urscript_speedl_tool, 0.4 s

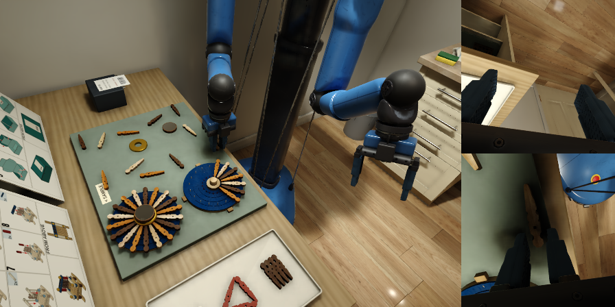R 8 656 672, 0 100 0, 89 0 47, 23. L 381 492 399, 5 91 -40, 78 -29 -55, 94. Base. Camera 693, 6 72 70, 100 -8 0

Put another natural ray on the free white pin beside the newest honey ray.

speedl(in_tool([0.000, 0.001, 0.012, 0.00, 0.00, 0.00]), a=5) # right
rq_move(255) # right
speedl(in_tool([0.000, 0.000, 0.000, 0.00, 0.00, 0.00]), a=5) # left
rq_move(0) # left
set_base([0.000, 0.000, 0.000])
